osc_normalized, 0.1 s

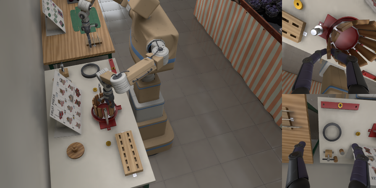R 380 -350 314, 0 0 -100, 0 100 0, 126, tips 0 -74 146, 0 74 147. L 347 229 174, -1 2 -100, 50 -87 -2, 4, tips 0 11 145, 0 -10 146. Base. Camera 456 1266 1537, -20 -61 -77, -96 29 1

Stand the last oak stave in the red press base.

[0.000, 0.000, 0.000, 0.000, 0.000, 0.000, -1.00, 0.000, 0.000, 0.000, 0.000, 0.000, 0.000, 0.005, -0.011, -0.006, 0.000, 0.000, 0.000, 1.00, 0.000, 0.000, 0.000, 0.000, 0.000, 0.000, 0.000, 0.000, 0.000]
